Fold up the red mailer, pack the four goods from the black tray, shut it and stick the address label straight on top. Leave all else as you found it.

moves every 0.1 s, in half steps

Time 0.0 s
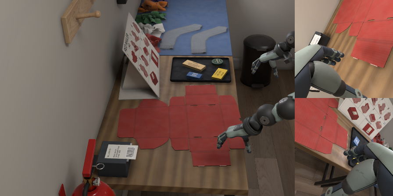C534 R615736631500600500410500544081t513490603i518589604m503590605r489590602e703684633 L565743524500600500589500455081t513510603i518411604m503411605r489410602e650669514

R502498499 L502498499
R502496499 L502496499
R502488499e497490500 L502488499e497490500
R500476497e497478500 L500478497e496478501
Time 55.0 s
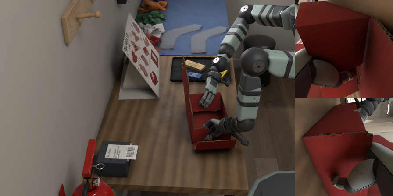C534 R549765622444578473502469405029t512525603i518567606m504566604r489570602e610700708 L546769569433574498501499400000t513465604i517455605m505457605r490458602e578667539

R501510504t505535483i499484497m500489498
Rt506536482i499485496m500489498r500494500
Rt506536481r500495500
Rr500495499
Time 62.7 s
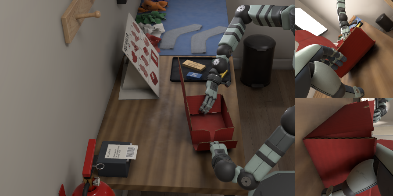C534 R548767619444582485505486401069t513498605i518580605m503580605r490581602e605698704 L552756524498588548503548413059t513497604i517424605m503425605r489424602e601689489

R497500520526500505500i500501500m500495500r500495500e488480494
R500498513516500505500i500502500m500495500r500495500
R502498506505500504500m500495500r500495500
Rt500501500i500499500m500499500r500497500
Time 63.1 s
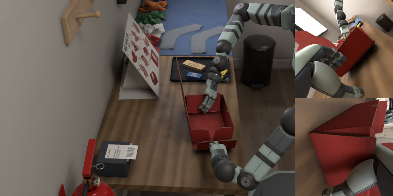C534 R548767621443582495506498400066t512498605i518580605m503574605r490574602e603694703 L552756524498588548503548413059t513497604i517424605m503425605r489424602e601689489

Rt501516501i500491501m500496500
Rt502532498i500482501m500492499
Rt503541493i499476499m501488498
Rt502529493i499479498
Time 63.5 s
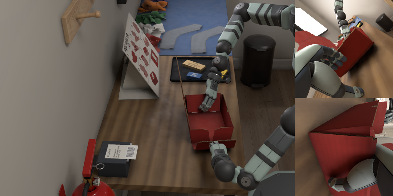C534 R548767621443582495505498400033t514522604i518569606m503567604r490572602e603695703 L552756524498588548503548413059t513497604i517424605m503425605r489424602e601689489

Rt502526489i499472492m500484497r500497500
Rt502527487i500470490m500481496r500493500
Rt503528487m500483497r500490500
Rt503530486r500489500
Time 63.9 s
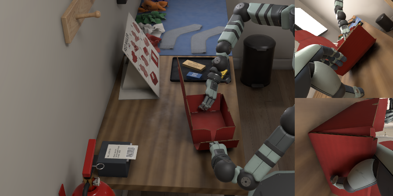C534 R548767621443582496505498400024t513523604i518561605m503559605r490566602e603695703 L552756524498588548503548413059t513497604i517424605m503425605r489424602e601689489

Ri498477492r500489500
R501500502t503531485r500491500
R501500504
hold
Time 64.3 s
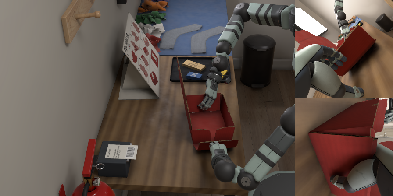C534 R548767622443582495506498400023t513523604i516560605m503558605r490556603e603695704 L552756524498588548503548413059t513497604i517424605m503425605r489424602e601689489

Rr500494498
hold
hold
R502500509490500500500t501525490i501484496m501490497r500497499
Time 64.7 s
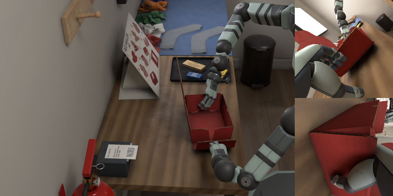C534 R548767622443582496505499400023t513523604i516559605m503557605r489554602e603694704 L552756524498588548503548413059t513497604i517424605m503425605r489424602e601689489

R502500516480502500500t500519493i502488497m501492497r500498500
R502506516477502500500t499515495i502490498m500493498
R502512509482500499500t499513496i501492498m500494498r501499500
R502516506t499511497i500493498m500495498
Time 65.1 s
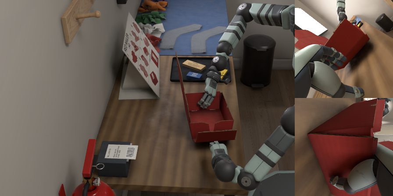C534 R548767624443581485504485401025t512521604i518559605m503557605r489554602e607697707 L552756524498588548503548413059t513497604i517424605m503425605r489424602e601689489

R502522503500500500500t499510498m500496499
R501524502508500501500t499509498i500494499
R502528503516498501500t501509498i500496499r500498499
R502528503518498501500
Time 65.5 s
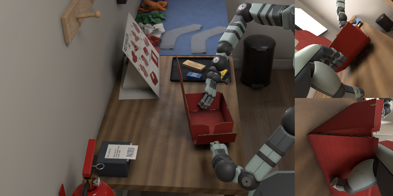C534 R548768623443582489504489401025t512520604i518559605m503557605r490554602e606696705 L552756524498587548503548413059t513497604i517424605m503425605r489424602e601689489

R502528506520500503500t501508498
Rr500499500
R502528509506498501500
Rt501507499
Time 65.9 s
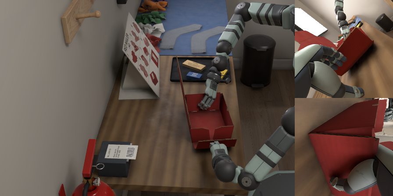C534 R548768623443582495505497400025t512521603i517560605m503557605r490554602e603694704 L552756524498588548503548413059t513497604i517424605m503425605r489424602e601689489

hold
R502526509t501511498i500494499r500498499
R503518508t503522493i500488497m501492497r500497499
R502510506t504534485i500481494m501488496r500495498
R502508506i500481494
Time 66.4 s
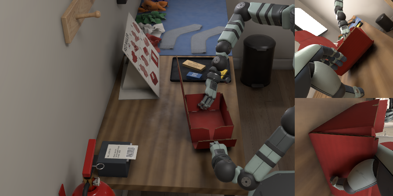C534 R548768623443582496505498400022t513522603i518558605m504556605r489553602e603694704 L552756524498588548503548413059t513497604i517424605m503425605r489424602e601689489

R504510505t504534485i499480494m500487496
R502514503
R502518503t504533484
R502522503
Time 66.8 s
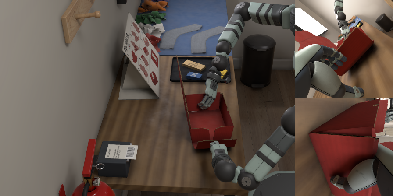C534 R548768623443582496505498400021t512523604i516557605m503555605r489552601e603694704 L552756524498588548503548413059t513497604i517424605m503425605r489424602e601689489

R501526504
hold
hold
L498476507492500499500t500498500i500501500m500502500r500501500
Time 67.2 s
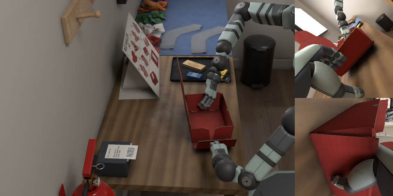C534 R548768623443582496505498400020t512523604i516556605m503555605r489552601e603694703 L552756524498588548503548413059t513497604i517424605m503425605r489424602e601689489

Rt504531486i501483494m501490496 L499452508482498499500t500494500i500505500m500505500r500505500
Rt504530487i501484494r501497500 L499440511474498500500t500491500i500508500m500509500r500508500e482374532
Rt504529488i500485495 L502444526471496502500t500489500i500510500m500511500r500511500e485368547
L504450545470496508500t500490500i500511500m500510500r500511500e487368571
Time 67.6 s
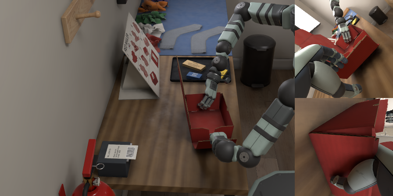C534 R548768623443582496505498400020t512522604i518556605m503555605r490552602e603694703 L552746527497594533505534406044t513489604i517432605m503433605r489432602e597665496

Rt504528488m501491496e506520501 L504462570471496512500i500504500m500502500r500505500
Rt504528489i500486495r500496499 L505474592473496514500t500502500m500501500r500501500
L505488602475496517500t500501500i500502500m500502500r500502500
L505498602477496520500t500497500i500504500m500502500r500502500
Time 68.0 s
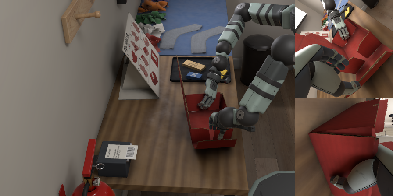C534 R548768623443582496505498400021t512522604i517556605m504555605r490552602e603695704 L553740544487598513505514401036t513485605i517436605m503437605r489437602e594642518

L507512598481498525500t501483497i500510498m500504499
L508522595486498531500t500498500i500501500m500501500
L506530584488498534500t500502500
R504524505t502521493i500490497m500493498r500497499 L502532569488498534500
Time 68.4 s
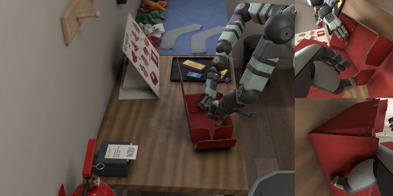C534 R548768623443582496505498400021t512522604i517556605m504555605r489552602e603695703 L554744564466594501505503400026t513479604i517441605m503439605r489439602e593637537

R502514503496500501500t501507498i500496499m500498499r500499500 L496538544491500535500
R502504503488500501500t500499500i500501500m500501500r500501500 L489544519497500535500
R501496502481500502500 L487546503498500537500
R503490500478500501500r500501500 L489548499497500535500
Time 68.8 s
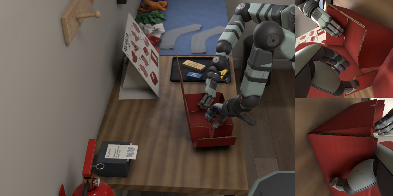C534 R548767623444582490505491401026t512518604i517559605m504557605r489553602e605696705 L551753569443582496506499400030t513482604i517440605m503439605r489439602e587646540

R503486500476500501500t500501500i500500499m500500499 L489550499496502528500
R503486500476498501500t500500499i500502500m500503500r500502500 L486552498499502521500t500499500i500502500m500502500r500502500
R503490500478498501500t500501499m500503500r500502499 L483556498t500496500i500505500m500505500r500505500
R502492499484500502500i500501500 L483556498i500506500r500505500
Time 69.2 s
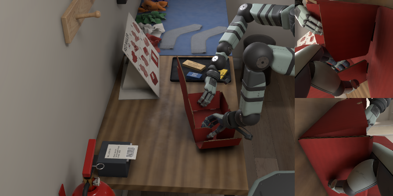C534 R548765623444579476505474403031t512515604i517560605m504559605r489556602e609698708 L547764569431572495505498400027t513481604i517441605m503441605r489441602e580662536

Rt500503499 L489534499t500496500i500505500m500505500r500505500
R503498500497500500500t501503500 Lt500496500
Rt501510499i500497500m500497499 Lt500501500m500501500
Rt502517497i500493499m500495499 Lt500494499i500505499m500502500r500505500
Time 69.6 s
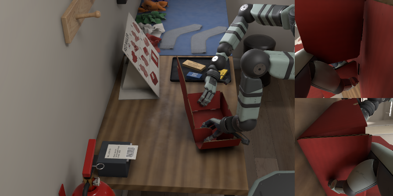C534 R548764623444578473505471404031t512516604i517560604m504559605r489557602e610698708 L546768569431572495505498400018t513477604i517446605m503446605r489445602e579666536

R502500499t502522495i500489498m500494498r501498500 L502502499t499500500i500502500r500502500
Rt501516497i500492499m500496499r501497499 Lt500496500i500505500m500505500r500505500
Rt501511498i500495499r500499500 Lt500497501i500504500m500505500r500506500
Rt501507499i500498500m500498500 Li500505500m500505500
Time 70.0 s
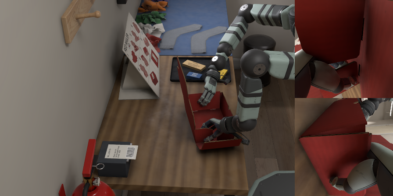C534 R548765623444578474505471404023t513521604i517556605m504557604r490557602e610698708 L545769569431572495505498400012t513474604i517451605m503450605r489451603e579666536

Rt500504499i500499500m500499500 Lt500502500i500505500m500505500r500506500
Rt500503499i500501500 Li500505500m500505500r500505500
Rt500502500i500501500m499500500 Li500505500m500505500
Rt500502500i500501500 Lt500493498i500503498m500501499r500504499
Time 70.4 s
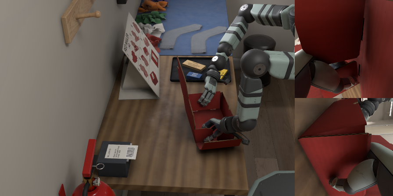C534 R548764623444578473505471404026t512519604i517557605m504557605r489557602e610698708 L546769569431572495505498400007t513476604i517456606m503455606r489457603e579666536

Rt500501500i500501500 Lt502481495i499508496m500503498
Lt503471489i499513493m500505496
Rt500501500m501500500 Lt503473487i499514492m501506496
Lt503475488i499518491m501506497r501505498
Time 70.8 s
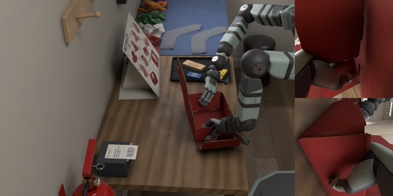C534 R548764623444578473505471404028t512518604i518559605m503558605r489557602e610698708 L545769569431572495505498400000t513467603i517457605m503458604r489459602e579666536

Rt500501500i500501500 L504504502r502506497
Rr500501500 L504506505
L502510506
L504512505r501504498
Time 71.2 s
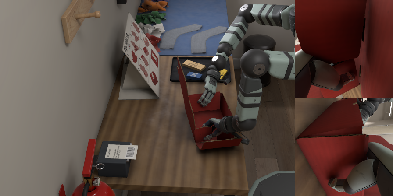C534 R548764623444578473505471404029t512517605i518560605m504558605r489558602e610698708 L545769570431572495505499400000t514468603i517458605m504458603r490460601e579667537

L504512502
Li498518490r500502499
hold
hold
hold
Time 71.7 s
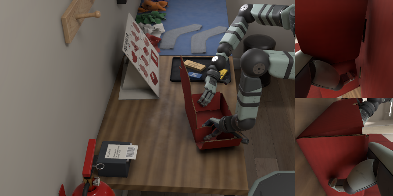C534 R548764623444578473505471404029t512517605i518560605m504558605r489558602e610699708 L545769570432573495506499400000t514468603i518458605m504459603r490461601e579666538

hold
R499500496
hold
hold
hold
